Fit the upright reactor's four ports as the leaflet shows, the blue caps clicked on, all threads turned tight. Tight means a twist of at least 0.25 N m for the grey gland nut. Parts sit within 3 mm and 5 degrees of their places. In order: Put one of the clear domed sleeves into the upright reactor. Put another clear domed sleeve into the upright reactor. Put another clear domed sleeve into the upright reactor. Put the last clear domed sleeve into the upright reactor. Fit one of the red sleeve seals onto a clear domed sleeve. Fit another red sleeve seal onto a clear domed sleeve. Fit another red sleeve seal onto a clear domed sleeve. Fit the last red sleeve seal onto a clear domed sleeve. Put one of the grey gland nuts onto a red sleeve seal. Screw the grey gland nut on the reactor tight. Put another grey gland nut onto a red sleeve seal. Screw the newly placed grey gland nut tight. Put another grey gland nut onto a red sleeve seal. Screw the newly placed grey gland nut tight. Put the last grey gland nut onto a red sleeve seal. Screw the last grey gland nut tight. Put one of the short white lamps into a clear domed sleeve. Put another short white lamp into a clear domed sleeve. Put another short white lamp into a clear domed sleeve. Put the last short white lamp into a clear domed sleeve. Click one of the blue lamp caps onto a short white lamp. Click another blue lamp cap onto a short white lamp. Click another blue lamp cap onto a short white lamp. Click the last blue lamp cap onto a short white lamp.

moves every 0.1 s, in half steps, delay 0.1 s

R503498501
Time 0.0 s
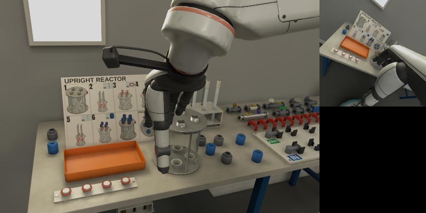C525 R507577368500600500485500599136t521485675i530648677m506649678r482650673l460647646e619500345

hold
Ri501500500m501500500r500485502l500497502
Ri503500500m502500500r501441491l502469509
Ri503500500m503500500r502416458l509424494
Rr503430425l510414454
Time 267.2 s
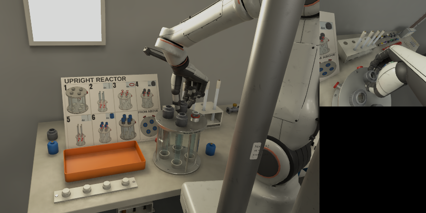C525 R532607482499600501580500560033t521541676i534595678m509594677r486557588l470556580e569501390

R501498502497604499500r500501496l500501497
R503500501498606501500r500501496l500501497
R503500501498606501500
R503500501498606501500t505530490r499501497l500501497
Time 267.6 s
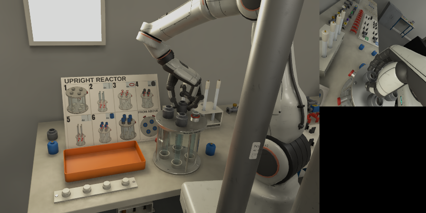C525 R531607482500600501600500494032t520540676i535594678m509594678r486558584l470558576e559506404

R504500500496606502500
R504500500497606504500t506530490r499502498l500501498
R504500500499606503500
R505500497499606503500
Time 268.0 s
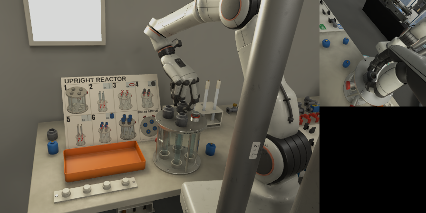C525 R531607483501600501556500417032t521540676i535594678m509594678r486559581l469559573e556514422

R505500497499604503500r500502499
R506500499499600503500
R504500498500566504500
R504500498502524504500
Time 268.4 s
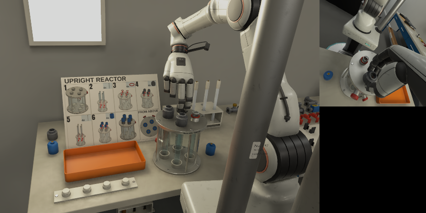C525 R531607483502600499491500400032t521540676i535593678m509594678r486561580l469559573e562514424

hold
R503500496501500502500
hold
Rt505525493i497488497m499489496
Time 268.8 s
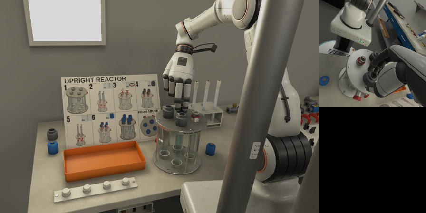C525 R532607483501600500480500402032t521540676i535593678m509594678r486561580l469559573e564513423

Rt502510498i499496499m500496499
R504500498501502502500t500499500i500501500m500501500
R504500498501504502500t500499500
R504500498500504500500t500499500i500502500m500502500
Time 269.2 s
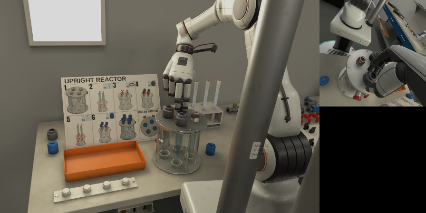C525 R532607483500600500479500402036t521538677i535595678m509595678r486561580l469559573e564513423

Rt500498500i500502500m500502500
R502498499t500495500i500505500m500505500r500499501l500499501
R501488497500488500500t501495500m500505500r500497504l500499502
R502476495500470500500t501497500i499503500m500503500r500496506l501497508
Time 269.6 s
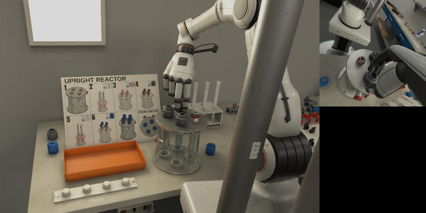C525 R532608483500600500477500403041t520535677i535597678m509598678r486561580l469559573e564513423

R503480496500440500500r500498508l501497506
R501492497500414500500m500499500l502497505
R499500498501402497500r500500503l501499504
R499498498501398497500r500500503
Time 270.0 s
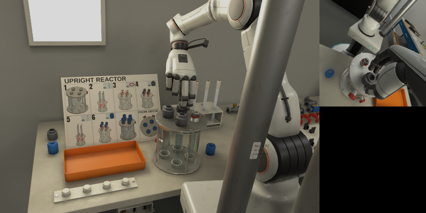C525 R532604483499600500519500402047t521532677i534600678m509601678r486557588l470555580e560513423

R499496498499398498500r500500503
R499498498501400497500r500500503l500501502
R501498497501400497500r500500503
R501496497501398497500
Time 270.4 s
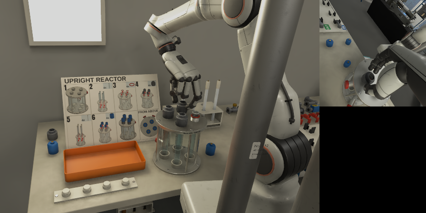C525 R532605483499600500582501443047t521532677i534600678m509600678r486557592l470555583e556510414

R502496499502400499500
R501496497502398499500
R503496496502400499500
R503496496502400499500
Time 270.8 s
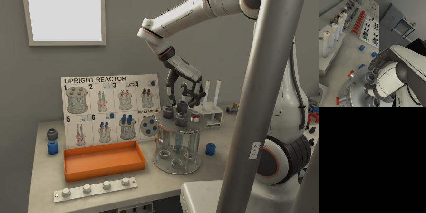C525 R532605483500600499599500517047t521532677i534600678m509600678r486557594l470555584e562504399

R501496497503400501500
R501498497503402501500
R503508496503424501500
R503518496503450501500t500502500i500498500m500498500
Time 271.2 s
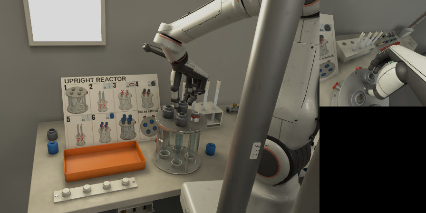C525 R532605482501600499554500584046t521532677i534600678m509600678r486557594l470555584e580500378

R502514499501476502500t500505500i500495500m500495500
R500504500501494502500t500505500i500495500m500495500
R500498500501502502500t500505500i500495500m500495500
R502500499501506502500t500504500i499500500m500499500
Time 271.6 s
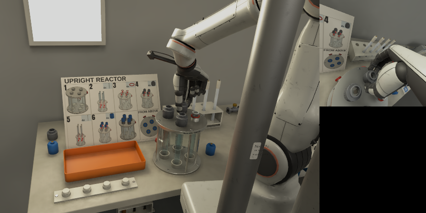C525 R532608482500600499540500591038t521537677i534596678m509596678r486557594l470555584e581500376

R502500499501510502500t500504500
R502498499500518500500t500504499i499496499m500497499r500500499
R500500500500550500500t502515496i499489498m500491497r500500496l500500497
R500500500500582500500t503526492i499483496m499485495l501501496
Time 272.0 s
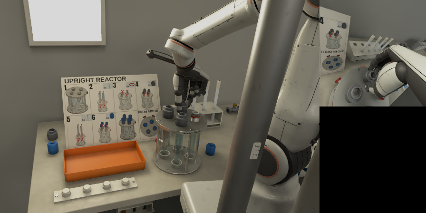C525 R532607482499600500552500585036t521539677i533596678m509595678r486557593l470556584e578500380

R498500501499600498500t504530490i498483495m499485494r500500496
R498500501499606498500t504531490i498483495m499485494r500500496l501501496
R501500502497606499500r500500496
R501500502498604501500i498483495r500501496l501501497
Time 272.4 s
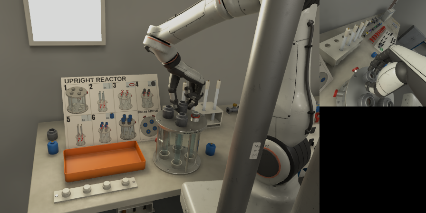C525 R532607482500600501597500526032t521540676i534594678m508593678r486557588l470557579e562504399

R501500502498606501500m500486495r500501496l500501497
R504500503498606501500
R504502503496606502500i497483495r499501496l500501497
R503502501498606501500
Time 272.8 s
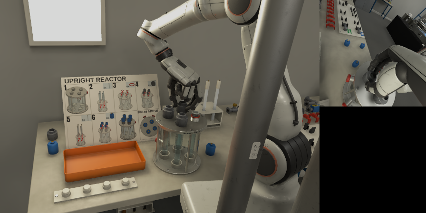C525 R531607482500600501590500457033t520540676i534594678m509593678r486558584l470558576e556509412

R504502500499606503500r499501497l500501497
R504502500499606503500
R506502499499604503500r500502498l500501499
R506502499500604504500
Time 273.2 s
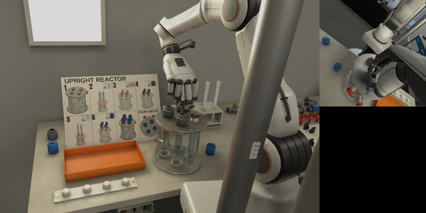C525 R531608483501600500521500402032t521540676i534594678m509593678r486559580l469559572e560514424

R506500499500572504500
hold
R504500498501504502500
Rt506531490r499501500
